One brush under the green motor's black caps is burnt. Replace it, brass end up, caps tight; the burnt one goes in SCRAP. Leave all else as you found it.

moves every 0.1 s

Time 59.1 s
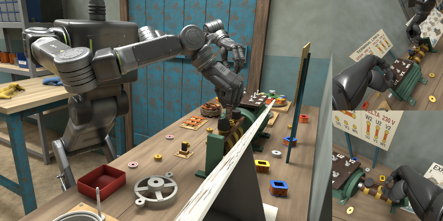C519 R545555429515596523584500446003t515534624i517559625m507545563r490542556l478542551e443528411 L563541494511594468453534582025t515474624i523434625m507434625r490457556l478458551e534530602

R473472498500502500500
R462477498500503500500
R451484499500504500500
R442494499500505500500
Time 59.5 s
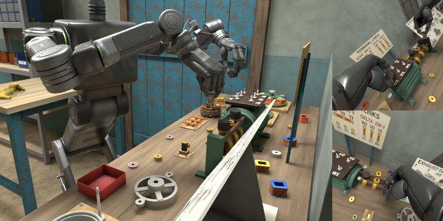C519 R530547428517596522581499441003t515534624i517559625m507545563r490542556l478542551e434526404 L563541494511594467453534582025t515474624i523434625m507434625r490457556l478458551e534531602

R437501498500505501500
R436504494501506501500
R439506490501506501500e452511485
R441508484500506501500
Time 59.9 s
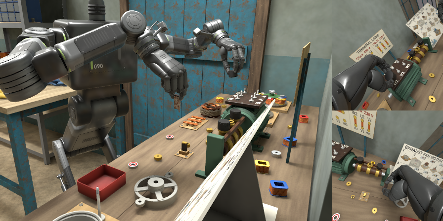C519 R505549425518596521576500435003t515534624i517559625m507545563r490542556l478542551e414529395 L563541494511594467453534582025t515474624i523434625m507434625r490457556l478458551e534531602

R443510478500507501500
R443511471501508500500t503515495
R444512468501508500500
R446512467500508501500
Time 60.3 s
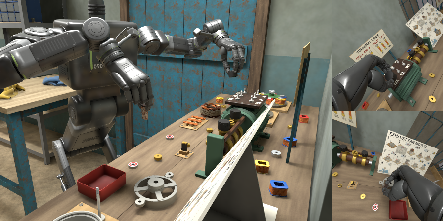C519 R482553414521596519568500427003t516534624i517559625m507545563r490542556l478542551e389533393 L563541494511594467453534582025t515474624i523434625m507434625r490457556l478458551e533531602

R448513468500508501500
R451514469500508501500
R457517472500507500500
R466521476500506500500
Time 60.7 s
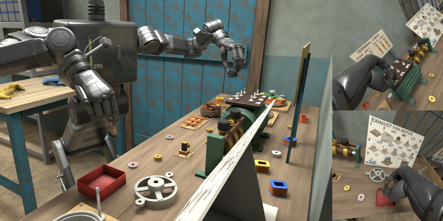C519 R463560402523596516560500420003t516534624i517559625m507545563r490542556l478542551e364532397 L563541494511594467453534582025t515474624i523434625m507434625r490457556l478458551e533531602

R475525481500505500500
R484529485500503501500
R491529489500502501500 Lt501480494i499509497m499507498
R495527491
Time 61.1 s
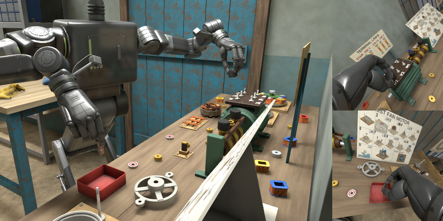C519 R457572396522596516556500417003t516534624i517559625m507545563r490542556l478542551e354533402 L563541494511594467453534582025t515473624i524434625m506434625r490457556l478458551e533531602

R497520494500501500500
R498514496
R498508498
hold
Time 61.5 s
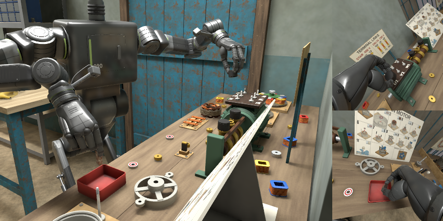C519 R456577395522596515556500417003t516534624i517559625m507545563r490542556l478542551e352535403 L563541494511594467453534582025t514473624i524434625m506433625r490457556l478458551e533531602

R500500499
hold
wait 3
R501500500
R501501499
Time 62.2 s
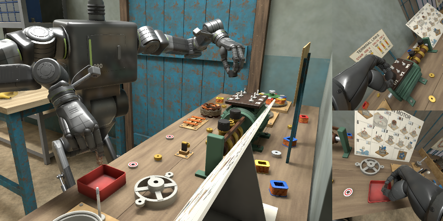C519 R457577395522596515556500417003t516534624i517559625m507545563r490542556l478542551e352535403 L563541494511594468453534582025t514473624i524434625m506433625r490457556l478458551e533531602

R501501499
hold
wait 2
R500505499
R501512498
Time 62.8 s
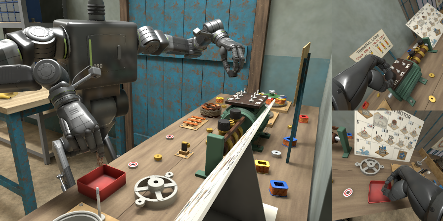C519 R457578394522596515556500417003t516534624i517559625m507545563r490542556l478542551e353535403 L563541494511594467453534582025t514473624i524434625m506433625r490457556l478458551e533531602

R502521497
R502526496
R501525496
R501521498
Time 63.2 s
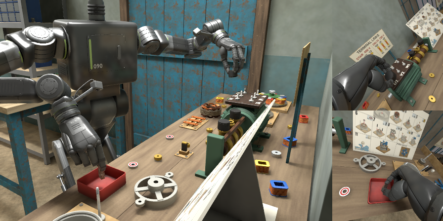C519 R458587393522596516556500417003t516534624i517559625m507545563r490542556l478542551e353539403 L563541494511594468453534582025t514473624i524434625m506433625r490457556l478458551e533531602

R500514499
R500508500
hold
R500501499
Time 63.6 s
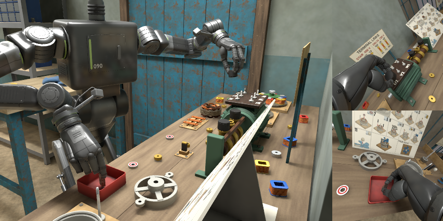C519 R458592393522596515556500417003t516534624i517559625m507545563r490542556l478542551e354540404 L563541494511594467453534582025t514473624i524434625m506433625r490457556l478458551e533531602

Lt503481494i498510497m501508497
hold
hold
Rt501508498i500493498
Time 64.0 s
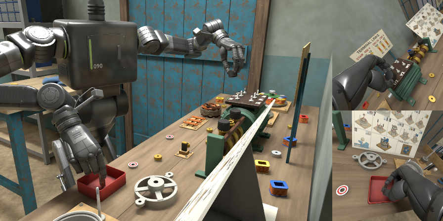C519 R458592393522596515556500417003t516534624i517559625m507545563r490542556l478542551e354540404 L563541494511594468453534582025t515473624i524434625m507433625r490457556l478458551e533531602

R500499500t500499500i500499500
Ri500501500
Rt500499500i501501500
Rt500499500i500502500
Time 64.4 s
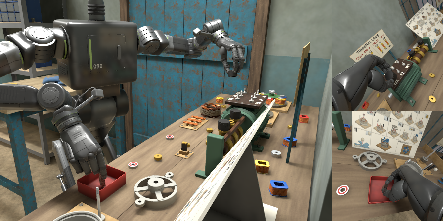C519 R458592393522596515556500417006t516531624i517561625m507545563r490542556l478542551e354540404 L563541494511594467453534582025t515473624i524434625m507433625r490457556l478458551e533531602

Rt500498500i500502500
Rt500495500i499506500m500499504r500500503l500499501
Rm500498507r500499504l501497503
Rt499496500m500499508r500497504l501498505
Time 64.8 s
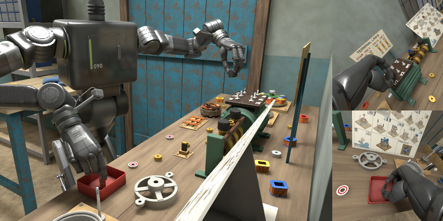C519 R458592393522596515556500417013t516527624i516567625m507543568r490542559l478539553e354540404 L563541494511594467453534582025t515473624i524434625m507433625r490457556l478458551e533531602

Ri499502500m500500506r500499505l500499503
Rm499501504r500499505l500500502
R500499499r500500504l500500502
R500497499m500500502
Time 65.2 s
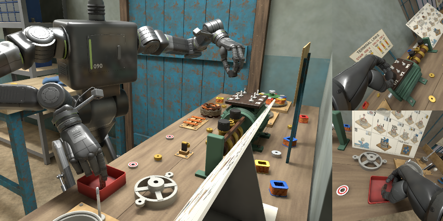C519 R458591393522596515556500417015t515526624i515569625m506543573r490540565l478539557e354540404 L563541494511594467453534582025t515473624i524434625m507433625r490457556l478458551e533531602

R500494499r500500502l501500502
R500489500m500500501r500500501
R500483501l501500502
R502476504
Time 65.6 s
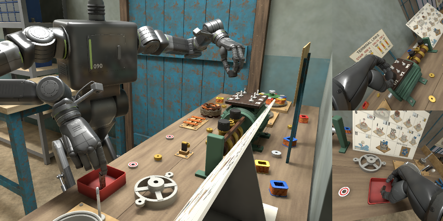C519 R458586393523596515556500417015t515525624i515569625m506543574r490540566l479539559e354539403 L563541494511594468453534582025t515473624i524434625m507433625r490457556l478458551e533531602

R507470508500499500500l500500501
R515470515500496500500
R524473523500494500500
R535480531500492500500e540505485
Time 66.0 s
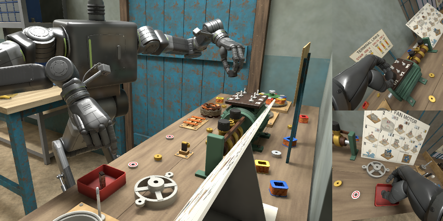C519 R465575401522596516560500420015t515525624i515569625m506543574r490540566l479539560e360538400 L563541494511594468453534582025t515473624i524434625m507433625r490457556l478458551e533531602

R544487537500491500500
R550493540500490500500
R554497543501489500500
R555499543500489500500
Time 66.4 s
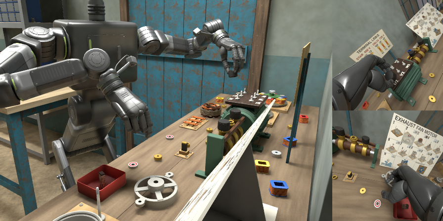C519 R486572418519596520571501430015t515525624i515569625m506543574r490540566l479539560e384543395 L563541494511594468453534582025t515473624i524434625m507433625r490457556l478458551e534531602

R553500542500489500500
R551501540500490499500
R546504537500491499500
R538509530500492499500
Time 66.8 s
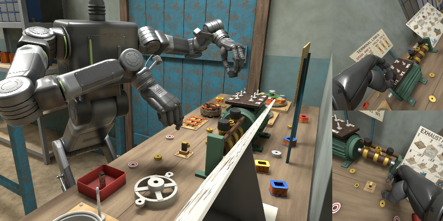C519 R506574434516596522581500441015t515525624i515569625m506543574r490540566l479539560e409546398 L563541494511594468453534582025t515473624i524434625m507433625r490457556l478458551e534531602

R531513523500494499500
R522517516500496499500
R514518510500497500500
R507516504
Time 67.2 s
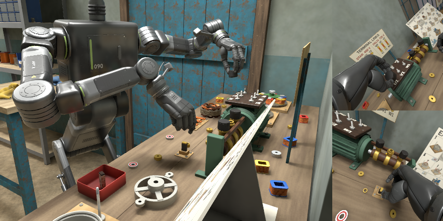C519 R515581440514596523584500446015t515525624i515569625m506543574r490540566l479539560e419549403 L563541494511594468453534582025t515473624i524434625m507433625r490457556l478458551e534531602

R504511502
R502507501
hold
hold
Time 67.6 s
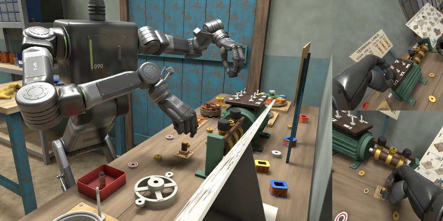C519 R516583441515596523584500446015t515525624i515569625m506543574r490540566l479539560e420550404 L563541494511594468453534582025t515473624i524434625m507433625r490457556l478458551e534531602

hold
hold
hold
R498498499
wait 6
R498503500
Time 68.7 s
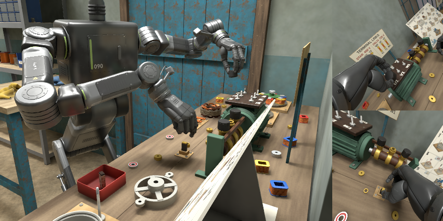C519 R515583440515596523584500446015t515525624i515569625m506543574r490540566l479539560e419550403 L563541494511594468453534582025t515473624i524434625m507433625r490457556l478458551e534531602

R498508500
R497513499
R498515499
R498515500
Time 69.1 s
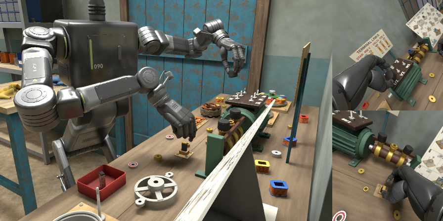C519 R515588440515596523584500446015t515525624i515569625m506543574r490540566l479539560e418552404 L563541494511594468453534582025t515473624i524434625m507433625r490457556l478458551e534531602

R498513500
R499508499
R499505499
R499502500
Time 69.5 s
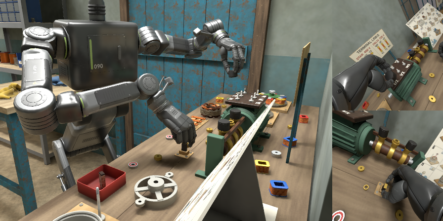C519 R515592440515596523584500446015t515525624i515569625m506543574r490540566l479539560e417554405 L563541494511594468453534582025t515473624i524434625m507433625r490457556l478458551e534531602

hold
hold
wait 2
Rt500504500i500495500
hold
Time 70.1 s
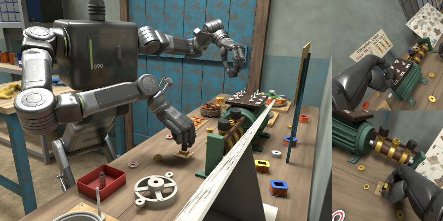C519 R515592440515596523584500446012t515527624i515566626m506543574r490540566l479539560e417554405 L563541494511594468453534582025t515473624i524434625m507433625r490457556l478458551e534531602

Ri500495500
Rt500503500i501494500
Rt500503500i501495500
Ri501494500
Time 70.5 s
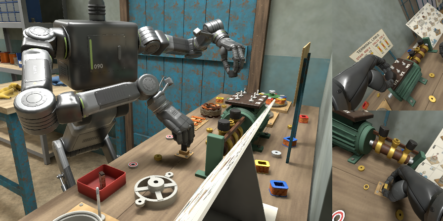C519 R515592440515596523584500446006t515531624i516560626m506543574r490540566l479539560e417554405 L563541494511594468453534582025t515473624i524434625m507433625r490457556l478458551e534531602

Rt500503501i500494500
Rt500502499i500496498
Rt500509497i501490496m500500498r500500498l500500498
Rt502516494i503485493m500500497r500500497l501500497
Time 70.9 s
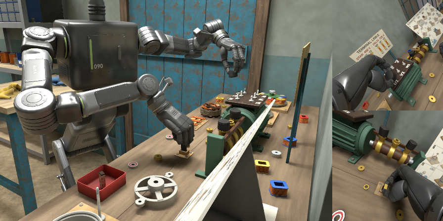C519 R515592440515596523584500446004t515531624i516558625m506543573r490540565l479539558e417554405 L563541494511594468453534582025t515473624i524434625m507433625r490457556l478458551e534531602

Rt502517494m500500497r500500497
Rt502517495i503485494m500500497r500500497l501501497
Rm500500497r500500497
Ri502484494m500500497r500500497l500500498
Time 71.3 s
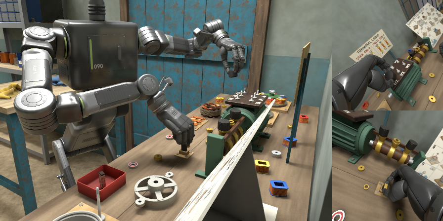C519 R515592440515596523584500446003t515533624i517558625m506544569r490540561l479540555e417554405 L563541494511594468453534582025t515473624i524434625m507433625r490457556l478458551e534531602

Rt502515495m500500497r500500497l500500498 Lm500509496
hold
R499497500m500500497r500501497l500501498
R500494500
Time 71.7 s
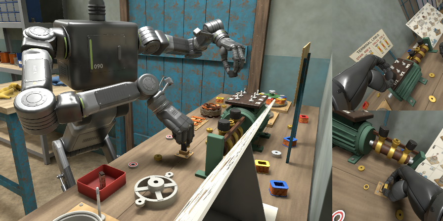C519 R515592441515596523584500445003t515532624i516558625m506544566r490540558l479540553e417554405 L563541494511594468453534582025t515473624i524434625m507434625r490457556l478458551e534531602

R501487499m500500497l500501498
R502480499
R504469498m500501498r499501499l500501499e508488498
R507460497 Le500503499
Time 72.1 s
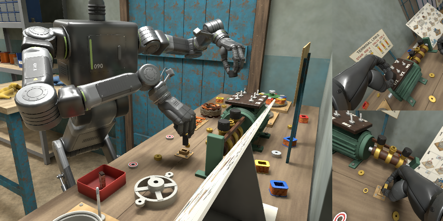C519 R516583440515596523584500446004t515532624i516558625m506544563r490541557l478541551e419551404 L563541494511594468453534582025t515473624i524434625m507434625r490457556l478458551e534531602

R510451495
R512448495r500502499
R516448494
R519454493
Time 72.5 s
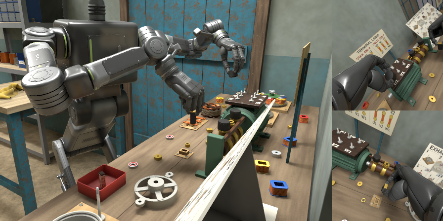C519 R522562438515596523584500446004t515532624i516558625m506545563r490543556l478542551e426540403 L563541494511594468453534582025t515473624i524434625m507434625r490457556l478458551e534531602

R525462491
R530472489
R536482487
R539489485500500499500
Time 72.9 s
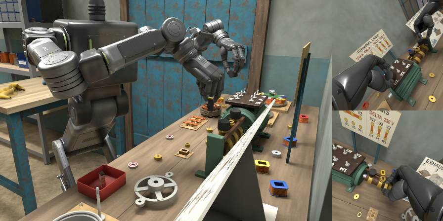C519 R536552433514596523584501446004t515532624i516558625m506545563r490543556l478542551e436531406 L563541494511594468453534582025t515473624i524434625m507434625r490457556l478458551e534531602

R536496487
R529501489
R520506492
R511510495
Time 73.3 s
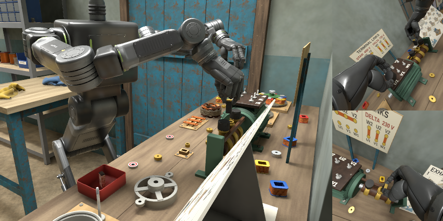C519 R547553429514596523584500446004t515532624i516558625m506545563r490543556l478542551e444528412 L563541494511594468453534582025t515473624i524434625m507434625r490457556l478458551e534531602

R504511498
R500510499e501509503
R499506500
hold
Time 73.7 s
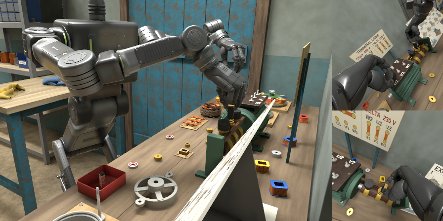C519 R548557429515596523584500446004t515532624i516558625m506545563r490543556l478542551e445530413 L563541494511594468453534582025t515473624i524434625m507434625r490457556l478458551e534531602

R499500500
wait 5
R498500500
R498501500501500501500
R499502500501501502500
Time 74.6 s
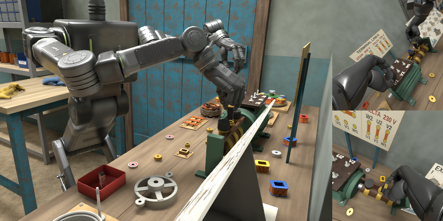C519 R548558429514596523584501446004t515532624i516558625m506545563r490543556l478542551e445531413 L563541494511594468453534582025t515473624i524434625m507434625r490457556l478458551e534531602

R499502499501501503500
R499502500
R499503500501500501500
R499504500t501516495
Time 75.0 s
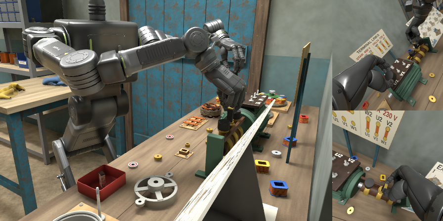C519 R548559429512596524583504445004t515532624i516558625m506545563r490543556l478542551e446531414 L563541494511594468453534582025t515473624i524434625m507434625r490457556l478458551e534531602

R498505500
R498507500
R499508500
R499509500
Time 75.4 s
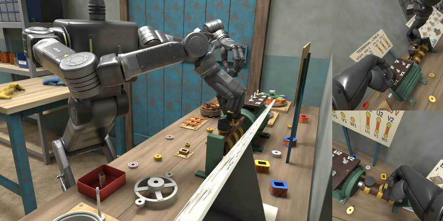C519 R548562429512596525583504445004t515533624i516558625m506545563r490543556l478542551e445532414 L563541494511594468453534582025t515473624i524434625m507434625r490457556l478458551e534531602

R499509500
R499508500
R499506500
hold
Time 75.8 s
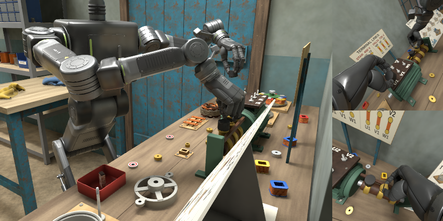C519 R548566429512596525583504445004t515533624i516558625m506545563r490543556l478542551e445534414 L563541494511594468453534582025t515473624i524434625m507434625r490457556l478458551e534531602

hold
Li498510498m500508498
hold
hold
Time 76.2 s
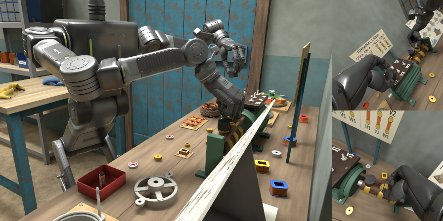C519 R548566429512596525583504445004t515533624i516558625m506545563r490543556l478542551e445534414 L563541494511594468453534582025t515473624i524433626m507433626r490457556l478458551e534531602

Rt501508498i502492498
Rt500501500i500499500
Rt500499500i500501500
R499498500t500498500i499501500
R499496500t500498500i499502500
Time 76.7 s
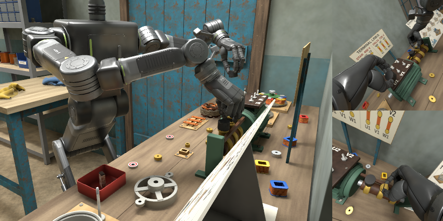C519 R548566429512596525583504445007t515531624i516560626m506545563r490543556l478542551e445534414 L563541494511594468453534582025t515473624i524433626m507433626r490457556l478458551e534531602

R498492500t500498500i499502500
R497486500t500492500i499510500m500498503r500498504l500499503 L498498496500497500500
R495480499t500487500i499515500m500498505r500499503 L496497492500493501500
R489473499t500483500i500518500m500499507r500498507l501498506 L494496485500487502500
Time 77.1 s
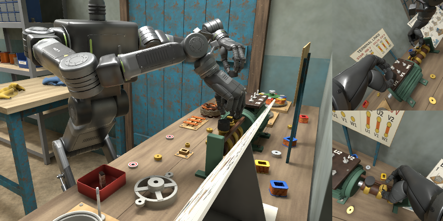C519 R547561429512596525583504445018t515523624i515569626m506543566r490542559l478541553e445532413 L563541492512594468449533579025t515473624i524433626m507433626r490457556l478458551e535529601

R481469499t500482500i500518500l500499503 L493495480500481503500
R472469497t500483500i500516500m500501506r500500504l500500503e484492485 L492493473501475504500
R464472493499499499500t500490500r500500502l500500502e476495481 L491491468500471506500
R458477487498498498500r500500502e468498478 L490490465499468506500
